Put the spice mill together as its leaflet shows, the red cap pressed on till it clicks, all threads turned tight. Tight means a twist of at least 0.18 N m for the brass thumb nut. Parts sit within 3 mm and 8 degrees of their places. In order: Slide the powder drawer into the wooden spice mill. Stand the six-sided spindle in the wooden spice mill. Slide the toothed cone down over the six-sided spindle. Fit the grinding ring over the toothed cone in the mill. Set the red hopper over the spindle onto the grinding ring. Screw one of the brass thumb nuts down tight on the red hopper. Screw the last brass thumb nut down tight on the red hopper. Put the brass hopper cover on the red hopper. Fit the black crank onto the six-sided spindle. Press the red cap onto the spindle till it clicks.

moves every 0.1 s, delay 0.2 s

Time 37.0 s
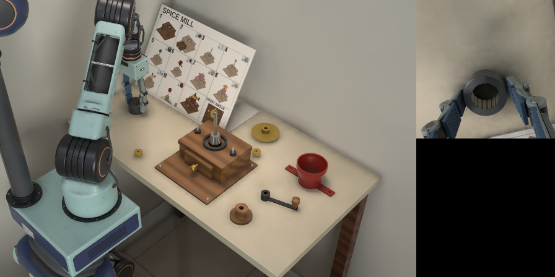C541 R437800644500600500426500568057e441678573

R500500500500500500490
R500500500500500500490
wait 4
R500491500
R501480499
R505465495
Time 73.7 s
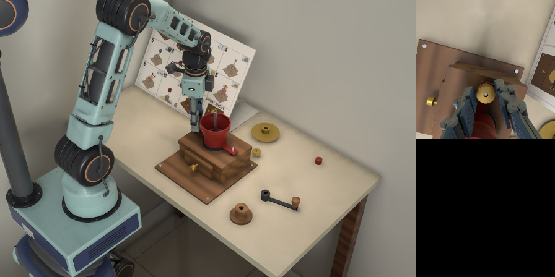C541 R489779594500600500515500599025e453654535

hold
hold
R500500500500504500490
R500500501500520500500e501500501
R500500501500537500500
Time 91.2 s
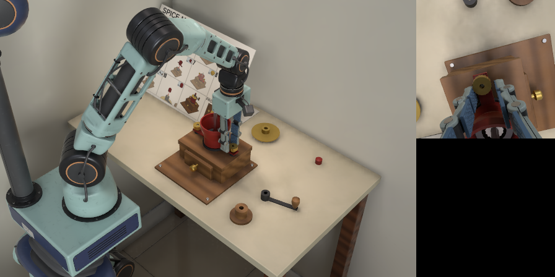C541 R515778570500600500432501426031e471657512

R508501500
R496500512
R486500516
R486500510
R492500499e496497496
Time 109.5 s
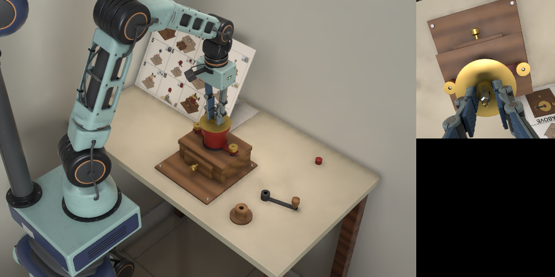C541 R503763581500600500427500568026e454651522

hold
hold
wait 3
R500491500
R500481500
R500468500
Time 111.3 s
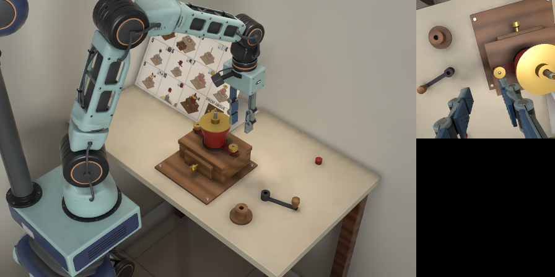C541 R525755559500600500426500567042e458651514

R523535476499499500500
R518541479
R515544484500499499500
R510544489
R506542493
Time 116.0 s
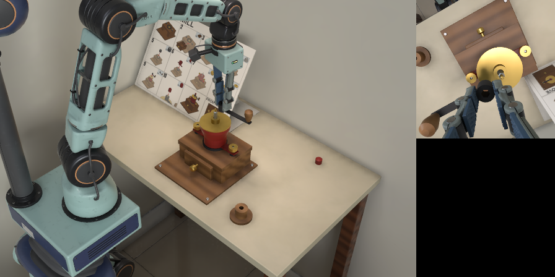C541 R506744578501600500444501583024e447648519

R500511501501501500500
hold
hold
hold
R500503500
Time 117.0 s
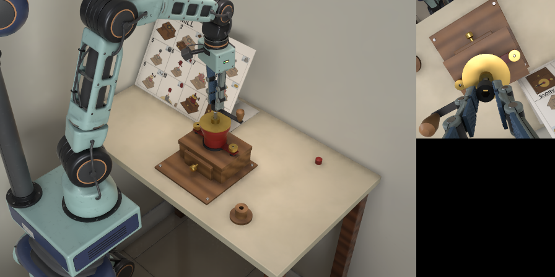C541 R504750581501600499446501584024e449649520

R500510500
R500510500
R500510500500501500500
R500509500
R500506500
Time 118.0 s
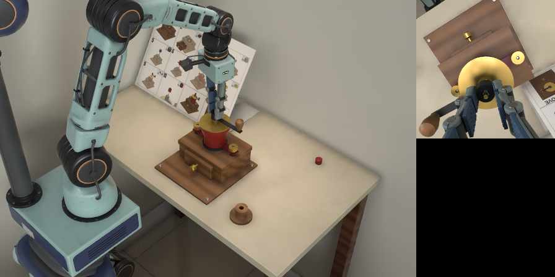C541 R504757581501600500446501584025e451650522

hold
hold
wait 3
R500491500
R501481500
R506470500
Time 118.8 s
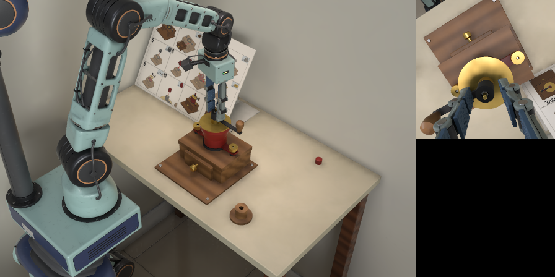C541 R503757581500600499446501584042e450650521

R513469499500499500495
R527488500500498500500e517505501
R540511500
R547525500500498501500
R545526500500498500500
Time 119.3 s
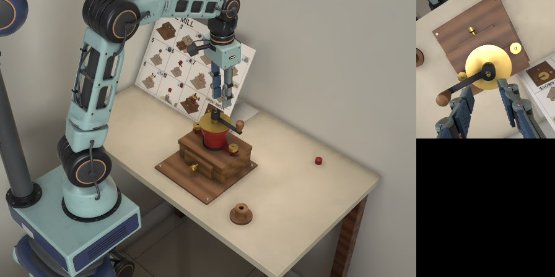C541 R512747581501600500445501583037e456651521

R545525499500498499500
R546525500500498499500
R545526500500498500500
R545526500500498499500
R545525500500498499500
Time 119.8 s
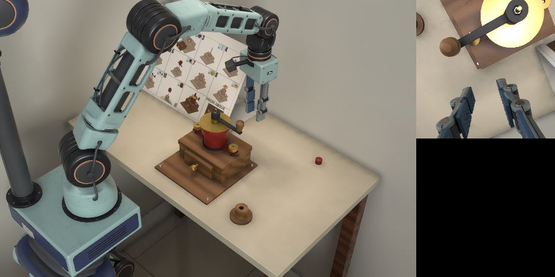C541 R537760582500600499442500582037e476663528

R545525500501498499500
R546526500501498499500
R546525500500498499500
R546525501500498499500
R545526501500498499500
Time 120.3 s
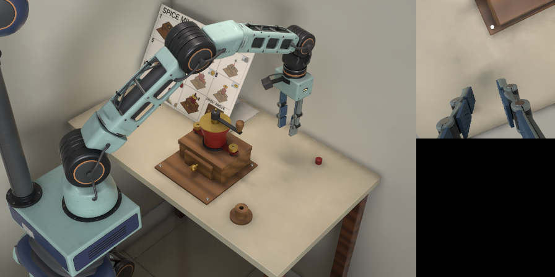C541 R561774581499600500439500579037e494683534

R539527501500498499500
R532528501500498499500
R520525501500498499500
R509519501
R502509501
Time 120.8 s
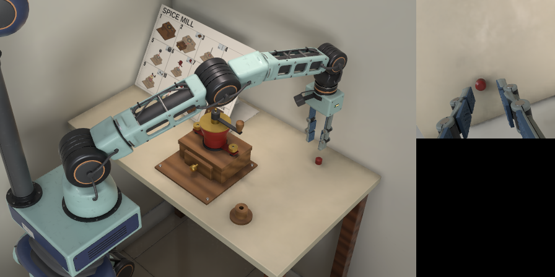C541 R582788581499600499437500577037e506712540

hold
hold
hold
hold
R501506499
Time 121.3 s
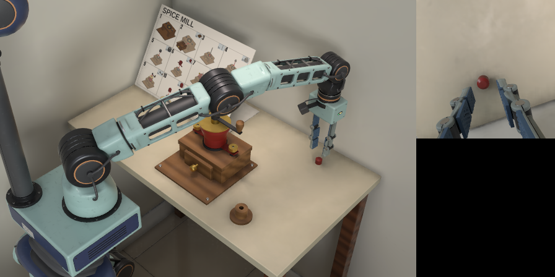C541 R583792582500600499436500577037e506712540

R501513497
R501518497
R500518498
R500515499
R500510500
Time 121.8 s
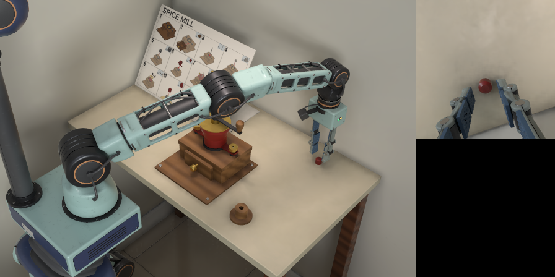C541 R583799581500600499436500577037e507714540

R500505500
hold
hold
R500500500500500500463
hold
hold
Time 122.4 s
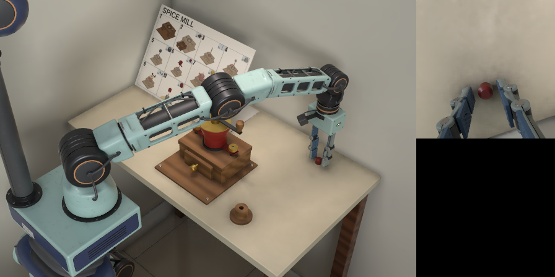C541 R583802581500600499436500577037e507715540

hold
hold
hold
hold
hold
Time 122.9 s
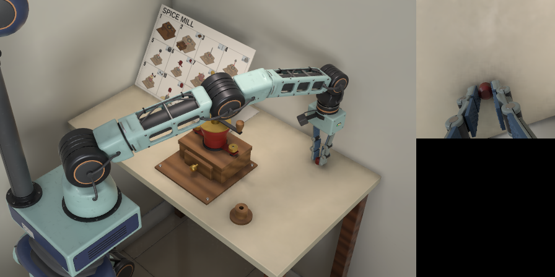C541 R583802581500600499436500577020e507715540

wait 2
R500490500
R498480500
R488470500501499500500
R477467500500498500500
R467464499500498500500
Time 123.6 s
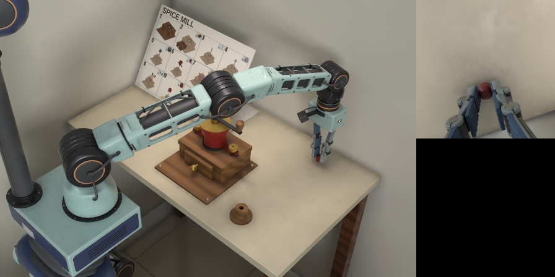C541 R582796581500600500436500577020e506708538

R461468500500498501500
R458469500e475452486
R457470500500498501500
R457470500
R457470501500498501500
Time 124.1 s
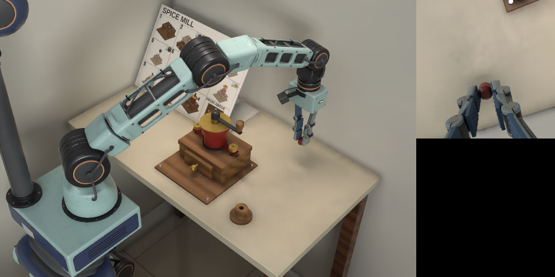C541 R563778581501600500433500575020e492679531

R458469501
R458469501499498502500
R458470501
R457470501500498501500
R457469501500498501500
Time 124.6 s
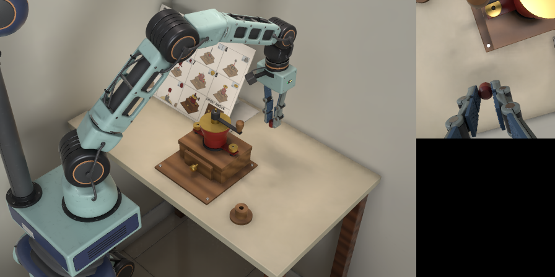C541 R540762581501600500431500572020e474662526

R458469501500498501500
R458470502
R458470502500498501500
R460474501
R463481501499498501500
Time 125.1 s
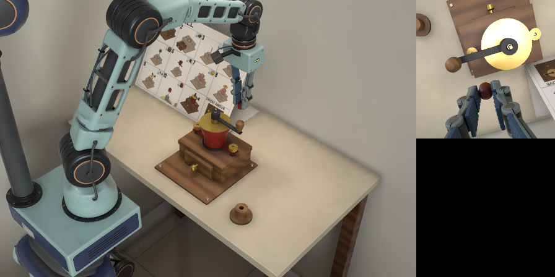C541 R517745581501600500429501570020e454651520

R475496501
R489509501500499501500
R498510500
hold
hold
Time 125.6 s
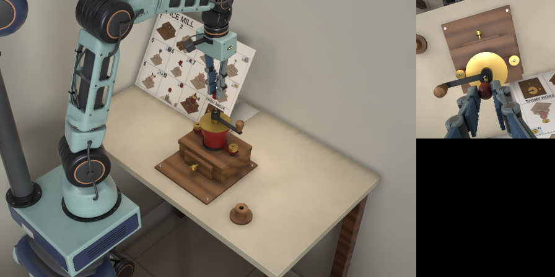C541 R503741581500600500426500568020e447648518

hold
R501506500
R500513500500500499500
R500517500
R500516500500500499500
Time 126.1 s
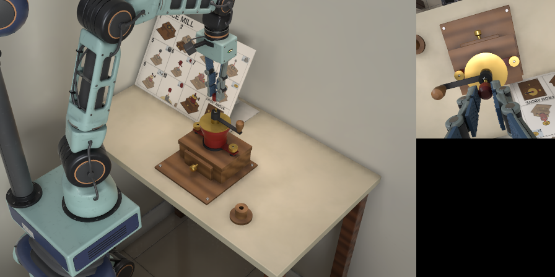C541 R504743581500600500426500568020e447648518

R500513500
R500510500
R500508500
R500507500
R500504500
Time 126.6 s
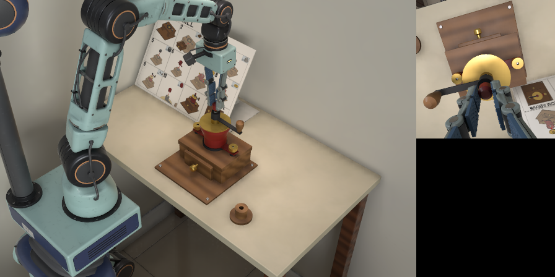C541 R504751581501600500426501568020e449649519

hold
hold
R500504500
R500509500
R500512500
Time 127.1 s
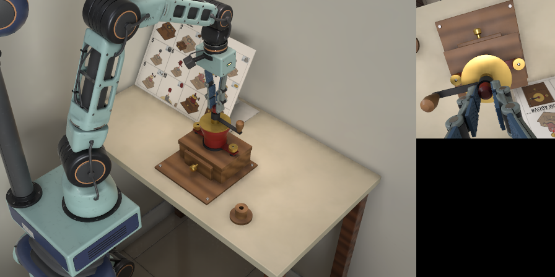C541 R504752581501600500426501568020e450649519

R500516500500500500500
R500516499
hold
hold
R498511499
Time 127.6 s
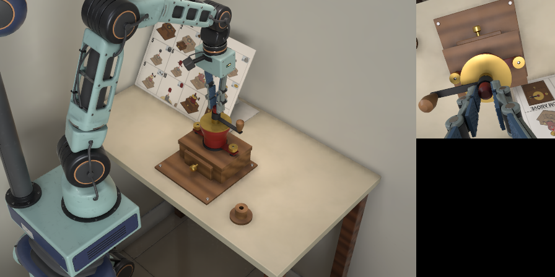C541 R504753582503600501426501568020e449649519

R498507499
R498504499
R498501499
R498500500
R498500500499500501522
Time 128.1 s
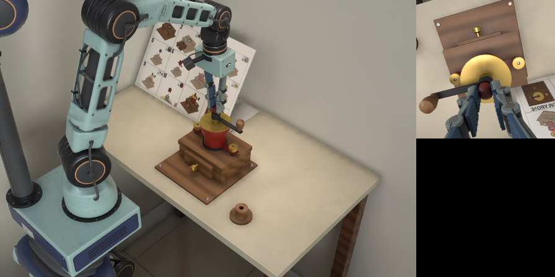C541 R504753581502600501426501568020e449649519

hold
hold
hold
hold
hold
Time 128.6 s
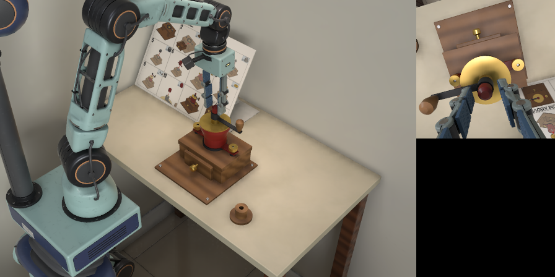C541 R503753581502600500426501568042e449649519

R500499500
R500493500
R500485500
R498475498
R496467495
R488466487
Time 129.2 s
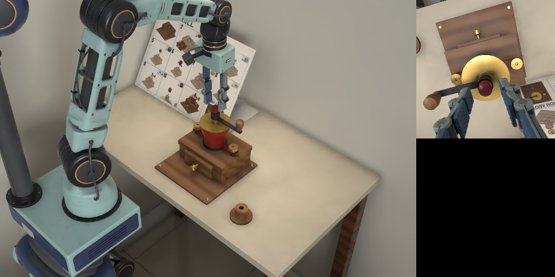C541 R503746581502600500426501568042e447648518

R481469481500500501500
R478475478
R480482478500500501500
R485488483
R490492489
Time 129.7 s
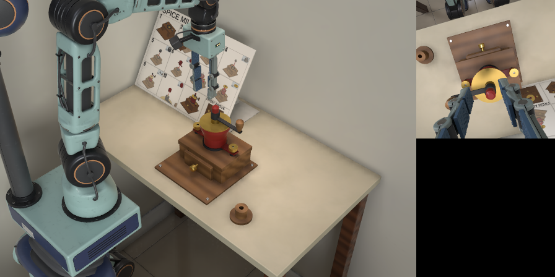C541 R494731571501600500426501568042e431645510

R495497495499500501500
hold
R500500500
hold
hold
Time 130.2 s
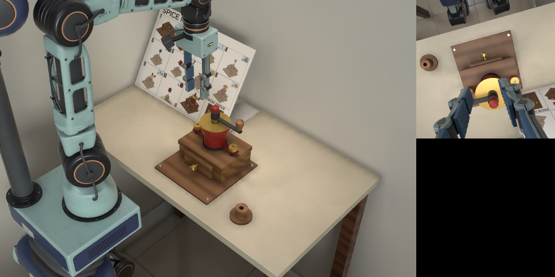C541 R491729568500600500426500568042e428645509

hold
hold
hold
hold
hold
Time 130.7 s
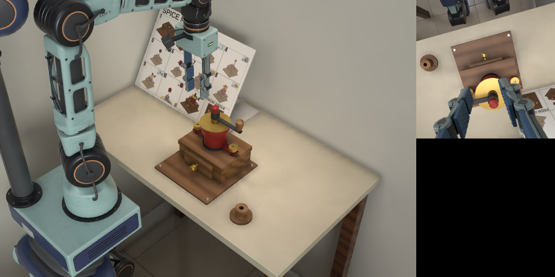C541 R491729568500600500426500568042e428645509

hold
hold
hold
hold
hold
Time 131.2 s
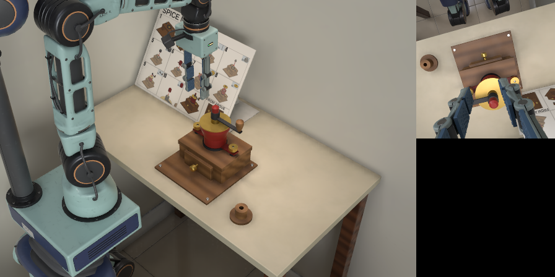C541 R491729568500600500426500568042e428645509

done
